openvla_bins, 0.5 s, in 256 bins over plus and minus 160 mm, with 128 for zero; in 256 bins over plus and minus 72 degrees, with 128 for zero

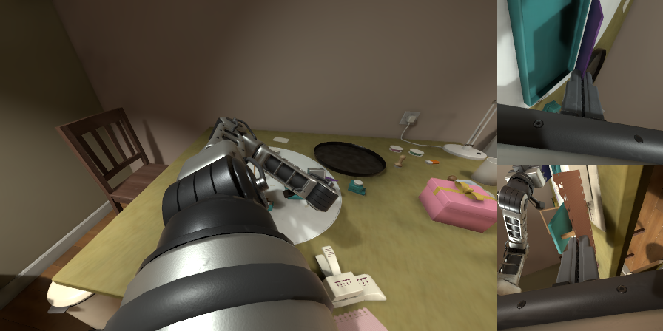R 184 313 230, -18 -27 95, 6 96 28, 1. L 234 56 614, 25 -10 96, 1 -99 -10, 1. Base. Head 79 33. Camera 472, 0 -84 -55

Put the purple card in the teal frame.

128 128 128 128 128 128 0 128 136 140 129 128 128 8 128 128 128 128 128
